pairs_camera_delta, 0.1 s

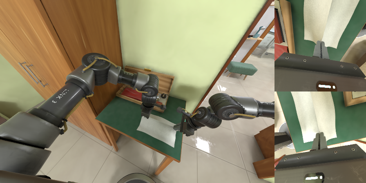R 238 222 562, -31 53 79, 44 -66 61, 2. L 69 168 624, 3 69 72, -44 66 -61, 2. Base. Camera 615, 0 -75 -66

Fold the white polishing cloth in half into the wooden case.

R: position x=-15 y=-47 z=-13 rotation rx=+3.5 ry=+1.3 rz=-1.5 grip=-2 | L: position x=-16 y=-48 z=-14 rotation rx=+4.0 ry=+0.3 rz=-1.1 grip=-2 | base forward=+0 left=+0 turn_left=+0.0
